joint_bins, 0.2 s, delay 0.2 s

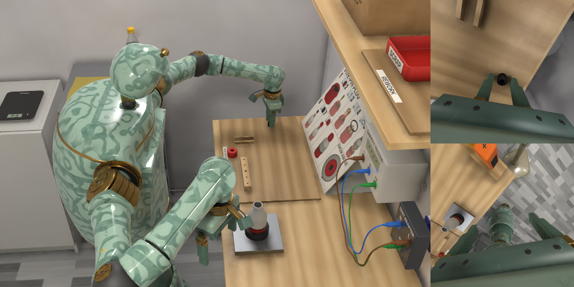R joints 135 77 -97 128 -117 137 -147, 334 -334 312, 0 0 -100, -50 -87 0, 110. L joints 69 66 -70 70 110 -96 -134, 494 529 35, -1 0 -100, -24 97 0, 36. Torso joints 307. Base. Camera 386 -1090 1216, -6 78 -63, 100 6 -2

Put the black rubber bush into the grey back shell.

128 128 128 128 128 128 128 255 128 128 128 129 128 128 128 32 128 128 128 128
